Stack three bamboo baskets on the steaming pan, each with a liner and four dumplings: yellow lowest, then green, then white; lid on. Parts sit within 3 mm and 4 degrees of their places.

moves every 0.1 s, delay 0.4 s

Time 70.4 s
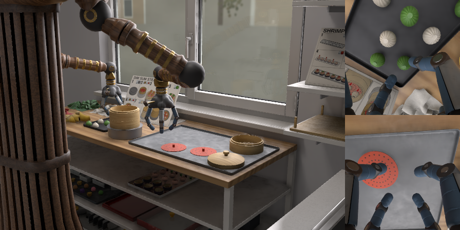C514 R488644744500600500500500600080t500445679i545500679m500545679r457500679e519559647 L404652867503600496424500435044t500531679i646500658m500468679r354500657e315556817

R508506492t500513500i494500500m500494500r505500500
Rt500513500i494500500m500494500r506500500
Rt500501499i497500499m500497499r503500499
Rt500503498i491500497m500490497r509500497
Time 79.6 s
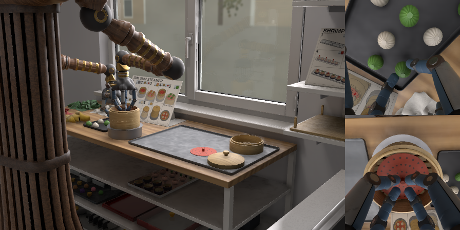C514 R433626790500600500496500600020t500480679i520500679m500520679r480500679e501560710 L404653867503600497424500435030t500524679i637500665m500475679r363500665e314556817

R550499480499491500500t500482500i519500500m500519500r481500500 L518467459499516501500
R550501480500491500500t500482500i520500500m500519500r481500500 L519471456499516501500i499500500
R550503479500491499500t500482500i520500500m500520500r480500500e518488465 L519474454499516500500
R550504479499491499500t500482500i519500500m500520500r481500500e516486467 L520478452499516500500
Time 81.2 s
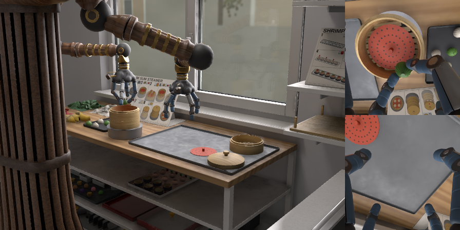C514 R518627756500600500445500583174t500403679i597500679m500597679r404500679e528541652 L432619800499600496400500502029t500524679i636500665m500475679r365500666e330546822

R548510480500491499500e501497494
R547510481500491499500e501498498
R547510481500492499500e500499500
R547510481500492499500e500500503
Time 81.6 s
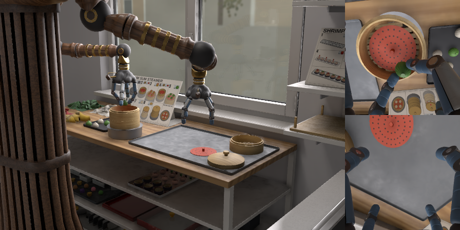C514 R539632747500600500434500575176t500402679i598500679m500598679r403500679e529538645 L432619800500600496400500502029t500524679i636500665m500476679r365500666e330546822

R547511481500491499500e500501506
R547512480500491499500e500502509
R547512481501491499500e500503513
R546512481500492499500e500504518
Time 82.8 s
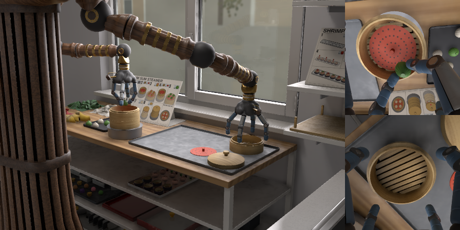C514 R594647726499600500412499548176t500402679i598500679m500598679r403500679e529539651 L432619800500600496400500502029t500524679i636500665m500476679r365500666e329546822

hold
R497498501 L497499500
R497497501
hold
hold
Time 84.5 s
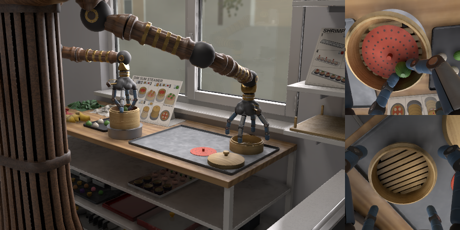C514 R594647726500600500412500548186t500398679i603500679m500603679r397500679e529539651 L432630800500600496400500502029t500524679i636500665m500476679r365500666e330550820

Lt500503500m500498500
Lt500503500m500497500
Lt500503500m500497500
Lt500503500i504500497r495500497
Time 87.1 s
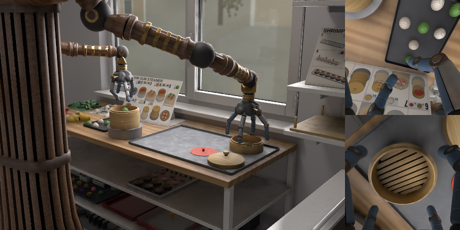C514 R594647726500600500412500548186t500398679i603500679m500603679r397500679e529539651 L422630855499600501408499461039t500529679i646500657m500471679r357500660e325544823

L498528499502495500500
L499515498
hold
hold
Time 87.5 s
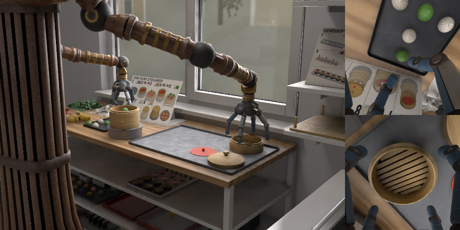C514 R594647726500600500412500548186t500398679i603500679m500603679r397500679e529539651 L421647865497600502413499451039t500529679i646500658m500471679r357500660e330551819

L499499500
L499501500
L499505499
L498510498
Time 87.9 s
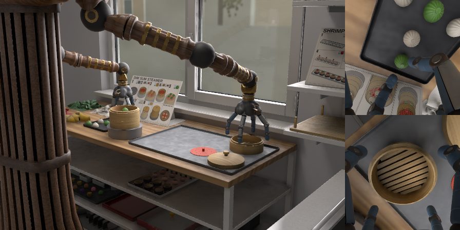C514 R594647726500600500412500548186t500398679i603500679m500603679r397500679e529539651 L421652865497600503415499448039t500529679i646500658m500471679r357500660e331553818

L497514499e508504497
L497516499e509503497
L498511499
L499506499
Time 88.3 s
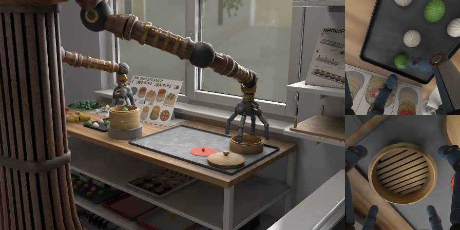C514 R594647726500600500412500548186t500398679i603500679m500603679r397500679e529539651 L421654864497600503415499448039t500529679i646500658m500471679r357500660e332554818

hold
hold
Lt500497500m500503500r497500497
Lt500494500m500505500
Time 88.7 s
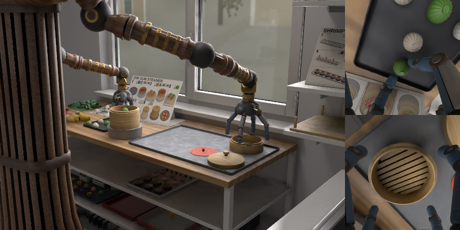C514 R594647726500600500412500548186t500398679i603500679m500603679r397500679e529539651 L420660864497600503415499448039t500529679i646500658m500471679r357500660e333555817

hold
Lt500494500m500505500r497500497
Lt500498499m500503499
Lt500498498i496500504m500504498r499500499
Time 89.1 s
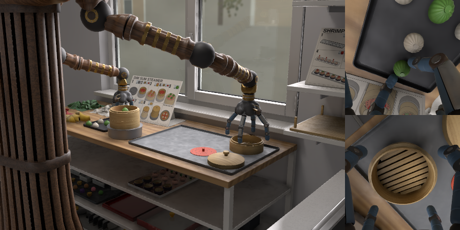C514 R594647726500600500412500548186t500398679i603500679m500603679r397500679e529539651 L420660864497600503415499448037t500528679i646500658m500472679r357500660e334556817

L499498500i493500505r501500500
L499489499i494500505
L499477499r500500499
L498463497500502499500i497500503m500502499r498500498
L499454493500504499500e489481511
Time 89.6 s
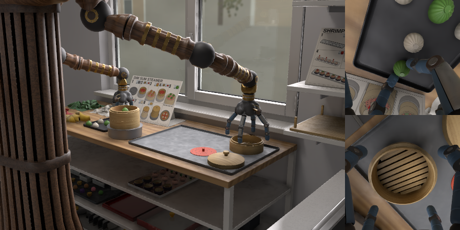C514 R594647726500600500412500548186t500398679i603500679m500603679r397500679e529539651 L420660864497600504415499448031t500525679i645500659m500475679r358500661e334555817

L500450487500505500500
L502452480500506501500i501500499m500503498
L503456472499506501500
L505460466499505500500e496486506
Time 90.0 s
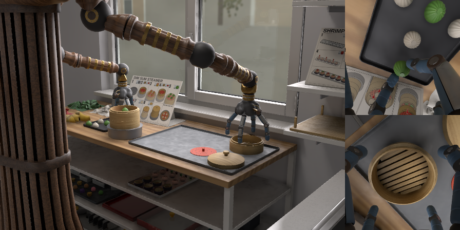C514 R594647726500600500412500548186t500398679i603500679m500603679r397500679e529539651 L421648864498600504414501449030t500525679i639500663m500475679r365500666e327550820

L506467460499505500500i499500500m500502499e499488505
L505473456499505501500
L506480451499505501500i497500502
L507485449499505500500
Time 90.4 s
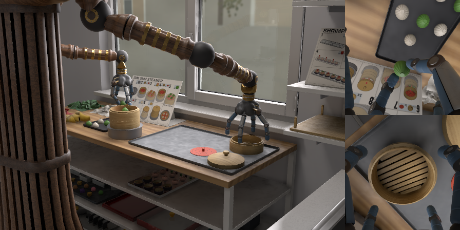C514 R594647726500600500412500548186t500398679i603500679m500603679r397500679e529539651 L422629854498600505410501457030t500525679i639500664m500475678r365500667e322543823

L508490448499506500500e510502499
L508493448499506500500e514502499
L507497448499505501500e516505498
L507500447499505500500e518508496
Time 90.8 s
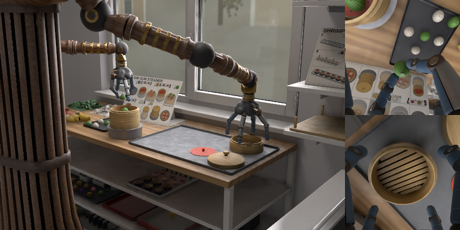C514 R594647726500600500412500548186t500398679i603500679m500603679r397500679e529539651 L424618837498600505407501463030t500524679i637500665m500475678r365500667e321542824

L507502447499505500500e519509495
L507503449499505500500e521508495
L507506449499506500500
L507507451499505500500
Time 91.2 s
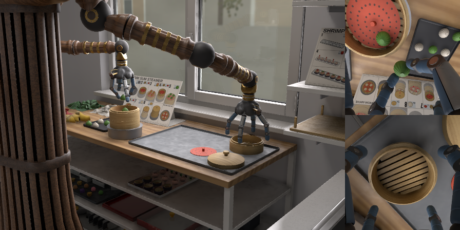C514 R594647726500600500412500548186t500398679i603500679m500603679r397500679e529539651 L429615812499600505404500471030t500524679i636500666m500475678r365500667e327544823

L505507461499504500500
L503505473500503500500
L500502486
L499500495
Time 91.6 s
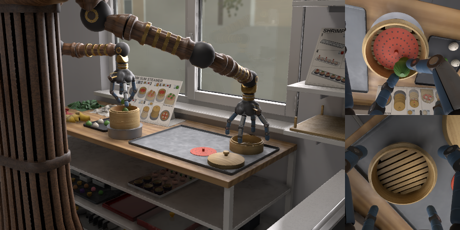C514 R594647726500600500412500548186t500398679i603500679m500603679r397500679e529539651 L432617792499600505402500478030t500524679i636500666m500475678r365500667e333547821

L498499500499500500500
hold
hold
L498505499500502500500
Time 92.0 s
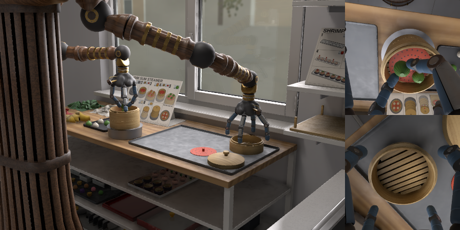C514 R594647726500600500412500548186t500398679i603500679m500603679r397500679e529539651 L434620780499600505402500482030t500524679i636500666m500475678r365500667e339550819

L497511499500503499500
L497516499500502499500
L497518499500501500500e501504498
L498516499500501500500
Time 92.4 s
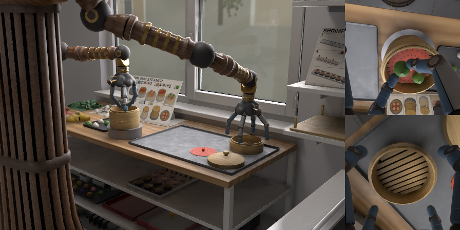C514 R594647726500600500412500548186t500398679i603500679m500603679r397500679e529539651 L434620780499600504402500482030t500524679i636500666m500475678r365500667e339551818

L499512500
L499507500
L498503499r496500497
L498501499t500499500m500501500r498500499
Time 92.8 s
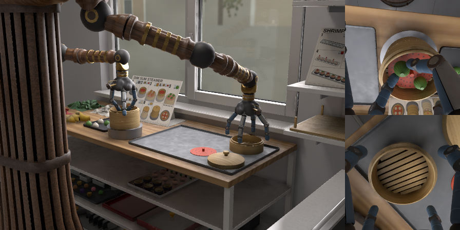C514 R594647726500600500412500548186t500398679i603500679m500603679r397500679e529539651 L433626779499600504401500485030t500524678i636500666m500475678r365500667e338553818

Lt500501500m500499500r499500500
Lt500502500m500498500
Lt500503500m500498500r501500501
Lt500503500i501500500m500497500
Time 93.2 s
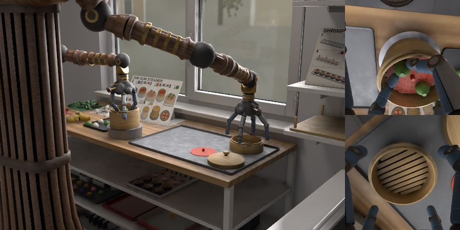C514 R594647726500600500412500548186t500398679i603500679m500603679r397500679e529539651 L433630780499600504401500486030t500524678i636500666m500475678r365500667e337554817

Li505500496r495500496
Lt500502500i507500494r492500493
L499498500
L499491500i507500494r493500494
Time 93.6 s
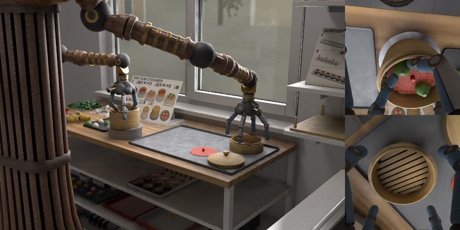C514 R594647726500600500412500548186t500398679i603500679m500603679r397500679e529539651 L433630779499600504401500486034t500527679i636500666m500473678r365500667e337554817

L498484500i508500493
L498482501
L498483504499502500500i505500496r499500499
L498486514498505500500i505500496
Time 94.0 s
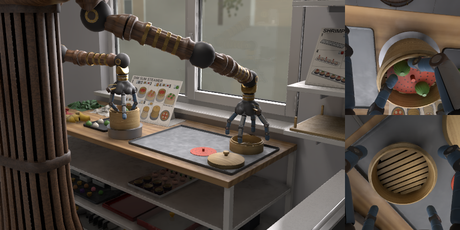C514 R594647726500600500412500548186t500398679i603500679m500603679r397500679e529539651 L433629780499600504401500486038t500529679i638500664m500471678r357500660e337554817

L498490527497507500500
L497493536496510500500e488485508
L497495540496511500500e488484508
L497495533496509499500i502500498e492488506
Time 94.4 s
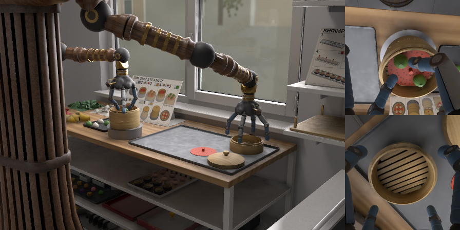C514 R594647726500600500412500548186t500398679i603500679m500603679r397500679e529539651 L433622781500600503401500488038t500529679i643500660m500471678r354500658e337551818

L497496522497506499500
L498497511
hold
hold
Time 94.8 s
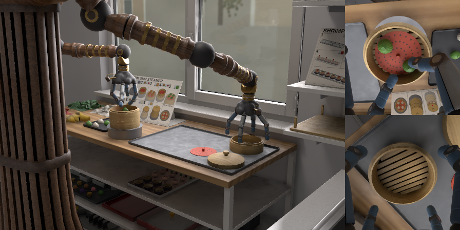C514 R594647726500600500412500548186t500398679i603500679m500603679r397500679e529539651 L432620796499600498400500503038t500529679i644500659m500471678r354500657e332545822

hold
L499508500
L499517500
L498522499
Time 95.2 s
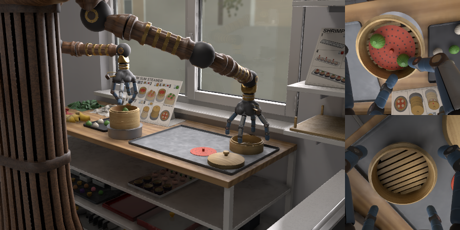C514 R594647726500600500412500548186t500398679i603500679m500603679r397500679e529539651 L432619800500600496400500507038t500529679i644500659m500471678r354500657e329544823

L498522500500500500500
L499516500
L499509499
hold
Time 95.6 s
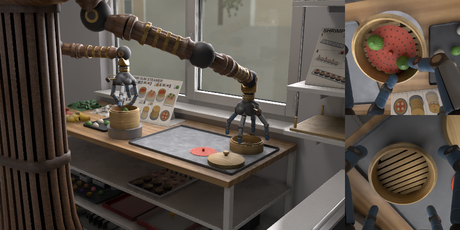C514 R594647726500600500412500548186t500398679i603500679m500603679r397500679e529539651 L432624801500600496400500507038t500529679i644500659m500471678r354500657e330546822

hold
L498499500
Lt500495500i502500498m500504500
hold
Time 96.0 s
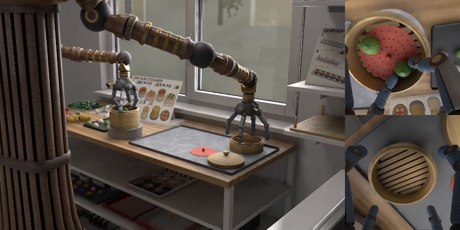C514 R594647726500600500412500548186t500398679i603500679m500603679r397500679e529539651 L432630800500600496400500507038t500529679i644500659m500471678r354500657e330549820

Lt500495500
Lt500499500m500499500
Lt500498499i501500499m500503499r503500502
Li499500500r505500504
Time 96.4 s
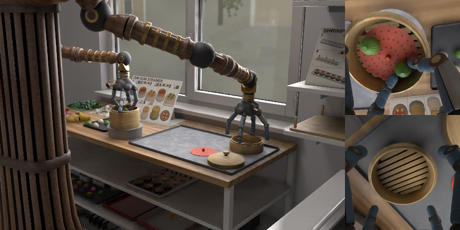C514 R594647726500600500412500548186t500398679i603500679m500603679r397500679e529539651 L432630801500600496400500507035t500527679i644500660m500473678r354500657e329549820

L499496500t500498499i499500501m500505499r506500505
L499490500i499500501r506500505
L499483499t500498499r505500504e504490504
L498478499500498500500t500497499r504500503e504488505
L498478499500497500500
L497484499500497500500
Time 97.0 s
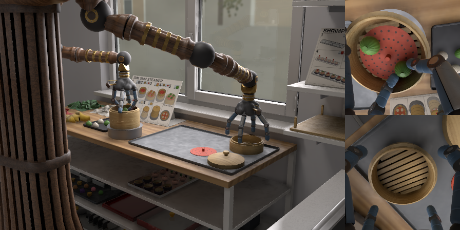C514 R594647726500600500412500548186t500398679i603500679m500603679r397500679e529539651 L432629801500600496400500507031t500525679i640500663m500474679r359500662e329549821

L497491500500498500500
L497496499
hold
hold
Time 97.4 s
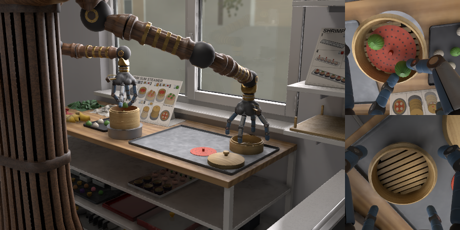C514 R594647726500600500412500548186t500398679i603500679m500603679r397500679e529539651 L432622800500600496400500504030t500525679i641500663m500475679r363500665e329545822

hold
L498506500500499500500
L498512500500498500500
L498516500
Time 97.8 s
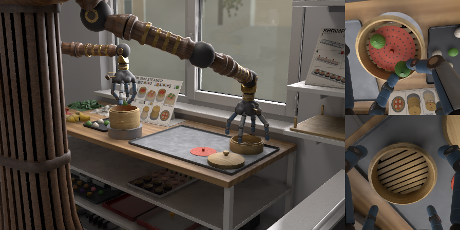C514 R594647726500600500412500548186t500398679i603500679m500603679r397500679e529539651 L432619800500600496400500502030t500524679i641500662m500475679r363500665e329545822

L498518500
L498516500
L499512499
L499508499
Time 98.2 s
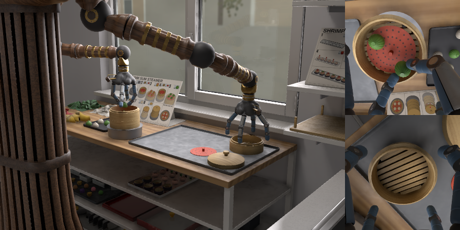C514 R594647726500600500412500548186t500398679i603500679m500603679r397500679e529539651 L432624800500600496400500501030t500524679i641500662m500475679r364500665e329547821

L499504499
L498501500t500499500m500501500
Lt500501500m500499500
Lt500502500m500498500
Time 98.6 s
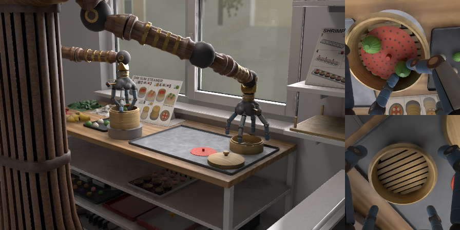C514 R594647726500600500412500548186t500398679i603500679m500603679r397500679e529539651 L432630800500600496400500501029t500524679i641500662m500475679r364500665e329550820

Lt500502500m500497500
Lt500503500m500497500
Lt500503500m500497500
Li502500498r496500497
Li504500497r494500495
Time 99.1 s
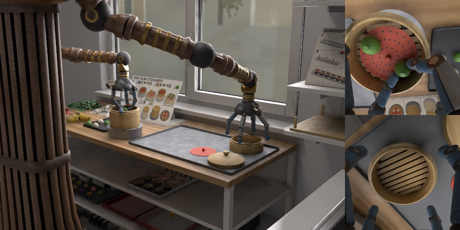C514 R594647726500600500412500548186t500398679i603500679m500603679r397500679e529539651 L431630800500600496400500501033t500526679i641500662m500474679r364500665e328550820

Lt500501500i504500496r492500494
L499497500i505500496r494500495e504496502
L499489500e504492504
L499478500i502500498r499500499e503489505
L497464500500501500500r496500497e502484507
L494455501501502500500e500478509
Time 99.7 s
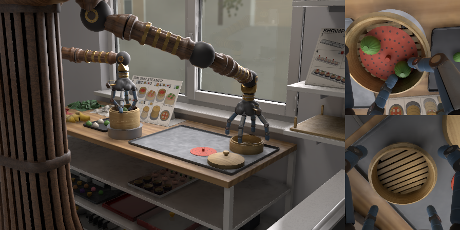C514 R594647726500600500412500548186t500398679i603500679m500603679r397500679e529539651 L431630800500600496400500501039t500529679i643500660m500471679r356500660e329550820

L489458506501502500500r497500497
L483467510501502500500r499500499
L474485515501502500500
L468501519500503500500
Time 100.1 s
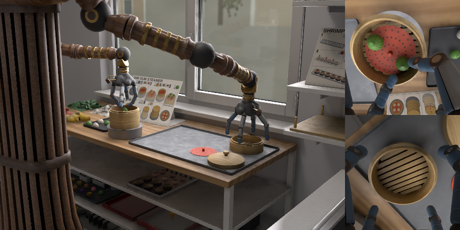C514 R594647726500600500412500548186t500398679i603500679m500603679r397500679e529539651 L431621800500600496400500501039t500529679i645500658m500471679r357500660e328545822

L464516521500503501500e467502498
L463525522501503501500e466504496
L463530522502503500500e467507493
L465532521502503500500e468509491
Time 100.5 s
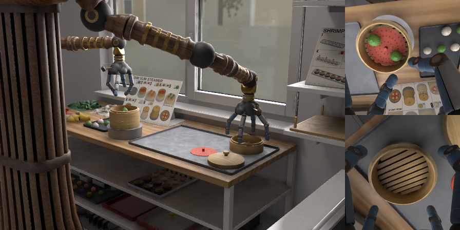C514 R594647726500600500412500548186t500398679i603500679m500603679r397500679e529539651 L425608805500600498400500504039t500529679i646500658m500471679r354500657e321538825

L466534519501503500500e471510490
L466535519501503500500e473509490
L466534520502503500500e474508490
L466534520502503500500e476508489
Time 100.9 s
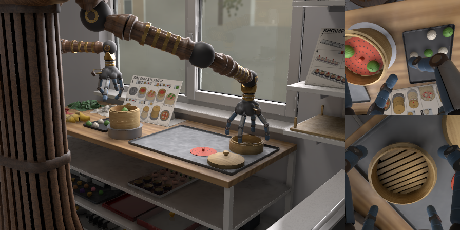C514 R594647726500600500412500548186t500398679i603500679m500603679r397500679e529539651 L407619816500600500400500510039t500529679i646500658m500471679r354500657e302541822

L465533520502503500500e477507489
L465532521502503500500e478505489
L464529521502502499500e478504489
L464525521501502499500
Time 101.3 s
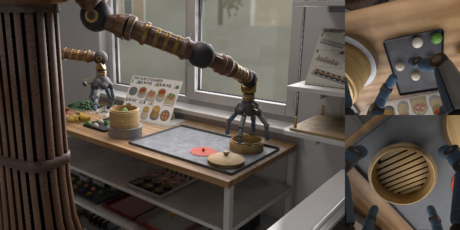C514 R594647726500600500412500548186t500398679i603500679m500603679r397500679e529540651 L395633824500600501401500514039t500529679i646500658m500471679r354500657e292544819

L469517518501502500500
L477509513501502500500
L487502507
hold
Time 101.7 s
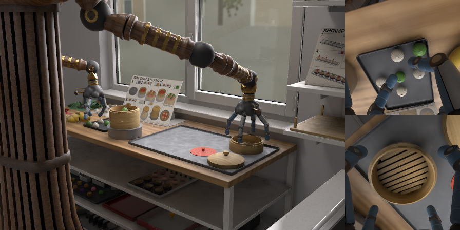C514 R594647726500600500412500548186t500398679i603500679m500603679r397500679e529539651 L380647833500600503402500519039t500529679i646500658m500471679r354500657e281547813

hold
hold
L500507499
L500513499
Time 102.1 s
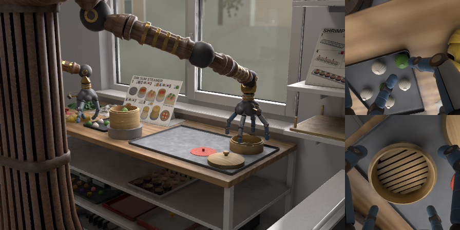C514 R594647726500600500412500548186t500398679i603500679m500603679r397500679e529540651 L370652839501600504402500521039t500529679i646500658m500471679r354500657e275546810

L499515499
L499512499
L499508499
L500503499
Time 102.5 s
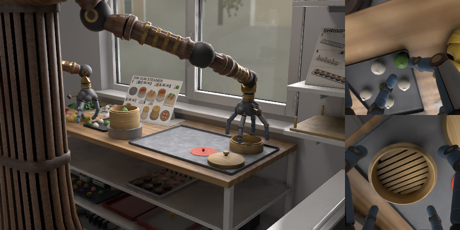C514 R594647726500600500412500548186t500398679i603500679m500603679r397500679e529539651 L371653839501600504402500521039t500529679i646500658m500471679r354500657e275547810

L503501499
L506500498
L508500498
L508500498
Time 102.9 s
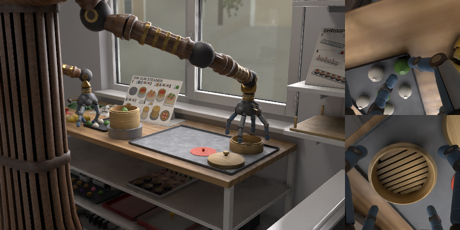C514 R594647726500600500412500548186t500398679i603500679m500603679r397500679e529540651 L371659839501600504402500521039t500529679i646500658m500471679r354500657e276550809

L505501498
L501502499
L498502500
hold
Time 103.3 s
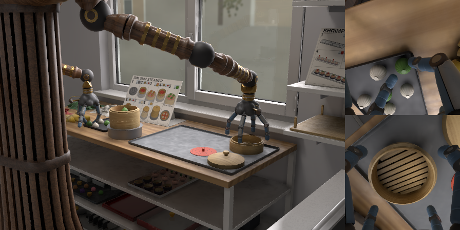C514 R594647726500600500412500548186t500398679i603500679m500603679r397500679e529540651 L373659838501600504402500521039t500529679i646500658m500471679r354500657e278551810

hold
Lt500497500m500503500
Lt500495500m500505500
Lt500495500m500505500
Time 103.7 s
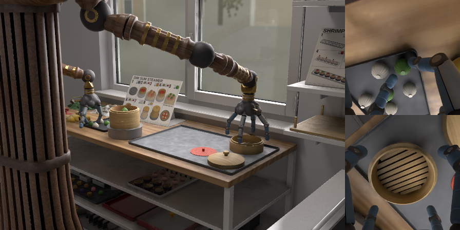C514 R594647726500600500412500548186t500398679i603500679m500603679r397500679e529540651 L375660838501600504402500521039t500529679i646500658m500471679r354500657e280552810

Lt500495500m500506500
Lt500499499m500502499
Lt500498499i497500503m500504498r504500503
L499499499t500498498i494500505r506500505
